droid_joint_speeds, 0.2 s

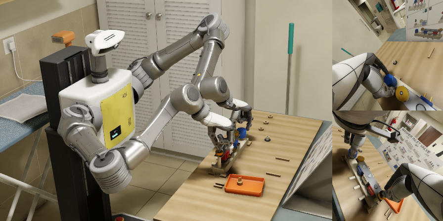R joints 75 55 -47 125 69 -84 54, 605 -93 116, 3 2 -100, 88 48 4, 0, tips 17 41 134, 18 60 135, 6 47 80, -11 43 72. L joints 121 45 -104 117 96 -96 150, 596 121 79, 2 3 -100, -45 -89 -4, 26, tips 14 -22 134, 17 -81 136, 7 -47 80, -11 -44 71. Torso joints 532. Base. Camera 1184 -1477 954, -45 79 -42, 88 47 -6

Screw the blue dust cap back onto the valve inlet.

[-0.01, 0.00, 0.00, 0.00, -0.01, 0.00, 0.00, 1.00, 0.000, 0.000, 0.000, 0.000, 0.000, 0.000, 0.000, 0.000, 0.000, 0.000, 0.000, 0.000, 0.01, 0.00, -0.01, 0.01, -0.01, 0.02, -0.01, 0.81, 0.004, -0.022, 0.000, 0.000, 0.022, 0.000, 0.000, 0.000, 0.000, 0.000, 0.000, 0.000, 0.004, 0.000, 0.000, 0.00]
